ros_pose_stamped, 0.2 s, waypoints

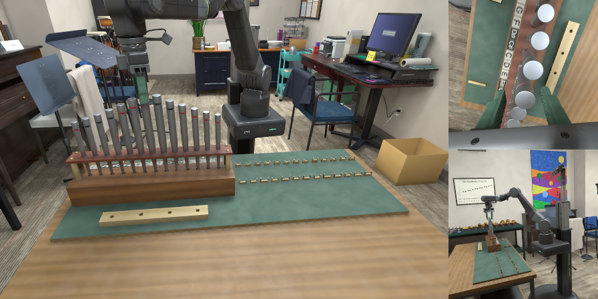R 492 -487 329, 1 1 -100, 97 23 1, 47. Base. Camera 1214 -416 541, -85 19 -48, 22 98 0
pose: {position: {x: 0.4919, y: -0.4871, z: 0.3293}, orientation: {x: 0.619, y: 0.785, z: 0.006, w: 0.002}}
gripper: {position: 0.0474}
base: {forward: 0.0000, left: 0.0000, turn_left: 0.000}

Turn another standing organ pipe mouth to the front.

pose: {position: {x: 0.4918, y: -0.4921, z: 0.3261}, orientation: {x: 0.675, y: 0.737, z: 0.006, w: 0.002}}
base: {forward: 0.0000, left: -0.0002, turn_left: 0.000}
